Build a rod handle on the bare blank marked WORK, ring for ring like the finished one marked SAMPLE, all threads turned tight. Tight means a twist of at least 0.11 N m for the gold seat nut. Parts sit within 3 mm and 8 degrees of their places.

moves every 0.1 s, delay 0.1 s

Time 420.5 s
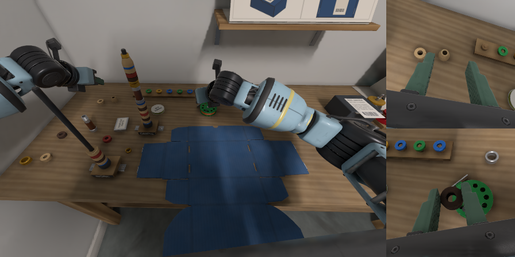C548 R509591378479564574596500528029e587570301 L405578381496564576600500506043e375542271 E494549

hold
hold
hold
R487489488500495500500 L490514507500498500500
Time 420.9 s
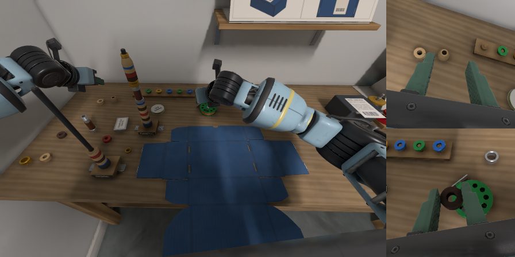C549 R509591378479564574596500528029e587570300 L406578381496564576600500506043e374542270 E494549

R474479476500491500500 L479528515500496500500
R469475471500489500500 L472536519500495500500
R469475471500488500500 L471537519501494500500
R470475471499488500500 L472537518501494500500
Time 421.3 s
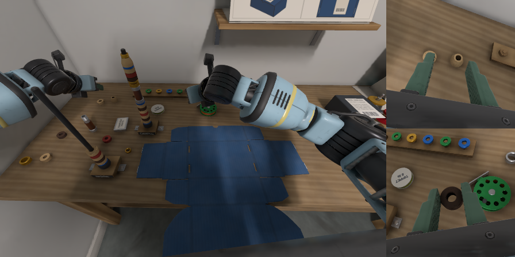C549 R500584370471564571593500538029e585567302 L398588386492565576599500510043e377547272 E494549

R469475471499489500500 L476532517500495500500
R469475471500489500500 L485519510
R470475471500489500500
R470475470500488501500
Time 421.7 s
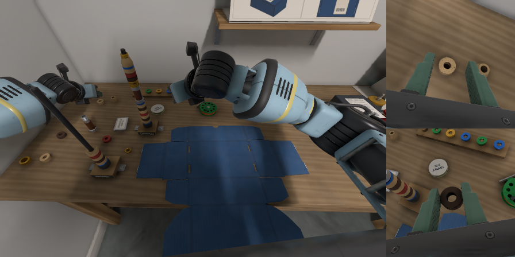C549 R485572356458564564583499555029e580563304 L388601393487565575599500517043e382553277 E494549

R469475471500488500500
R469475472500489500500
R469475471499489500500
R470475471499489500500
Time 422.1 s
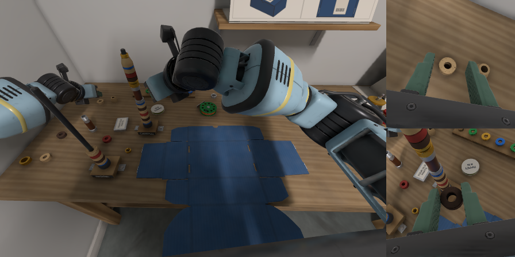C549 R471561343448564556573500569029e572557307 L388601393487564575599500517043e382553277 E494549

R470475471500489500500
R469476471500488500500
R469475471500488501500
R469474471500489501500
